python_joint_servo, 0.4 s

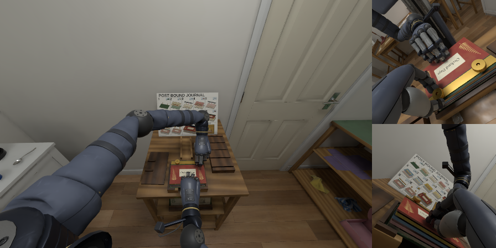R joints -12 0 -54 111 -68 -36 57, 398 120 77, 68 25 -69, 65 24 72, 0, tips 12 49 122, 22 49 125, 3 53 128, -13 46 121, -28 49 109. L joints 84 14 -107 54 130 -96 -127, 513 91 83, -7 -2 -100, 95 30 -8, 20, tips 20 -35 125, 21 -69 126, 6 -71 126, -10 -40 66, -21 -39 59. Torso joints 758. Base. Camera 131 28 631, 74 25 -63, 32 -95 0
right.servo_j([-0.209, -0.004, -0.939, 1.929, -1.194, -0.634, 0.989])
right.gripper.move(0.000)
right.move_thumb(0.012, 0.049, 0.122)
right.move_index(0.022, 0.049, 0.125)
right.move_middle(0.003, 0.053, 0.128)
right.move_ring(-0.013, 0.046, 0.121)
right.move_little(-0.028, 0.049, 0.109)
left.servo_j([1.460, 0.239, -1.872, 0.934, 2.271, -1.674, -2.216])
left.gripper.move(0.020)
left.move_thumb(0.020, -0.035, 0.125)
left.move_index(0.021, -0.069, 0.126)
left.move_middle(0.006, -0.071, 0.126)
left.move_ring(-0.010, -0.040, 0.066)
left.move_little(-0.021, -0.039, 0.059)
torso.move(0.758)
base.move(0.000, 0.000, 0.000)

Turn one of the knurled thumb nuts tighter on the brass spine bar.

right.servo_j([-0.209, -0.004, -0.937, 1.920, -1.195, -0.632, 0.996])
right.move_thumb(0.015, 0.048, 0.121)
right.move_index(0.021, 0.045, 0.124)
right.move_middle(0.004, 0.047, 0.125)
left.servo_j([1.472, 0.178, -1.914, 0.900, 2.247, -1.739, -2.356])
left.gripper.move(0.004)
left.move_thumb(0.018, -0.065, 0.113)
left.move_index(0.021, -0.048, 0.118)
torso.move(0.759)
